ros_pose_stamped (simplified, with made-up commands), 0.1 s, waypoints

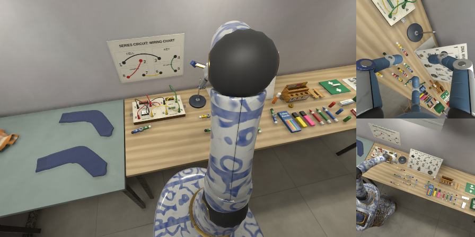R 559 -160 303, 41 -14 -90, 37 -88 30, 60, tips 0 -38 140, 33 19 140, -33 19 140. Base. Head -14 53. Camera 12 133 812, 58 -15 -80, -24 -97 0
pose: {position: {x: 0.5592, y: -0.1597, z: 0.3025}, orientation: {x: 0.950, y: 0.218, z: 0.191, w: 0.115}}
gripper: {position: 0.0599}
thumb: {thumb_x: 0.0000, thumb_y: -0.0383, thumb_z: 0.1399}
index: {index_x: 0.0326, index_y: 0.0186, index_z: 0.1398}
middle: {middle_x: -0.0328, middle_y: 0.0192, middle_z: 0.1396}
base: {forward: 0.0000, left: 0.0000, turn_left: 0.000}
head: {pan: -0.245, tilt: 0.924}

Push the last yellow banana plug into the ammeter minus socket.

finished: true
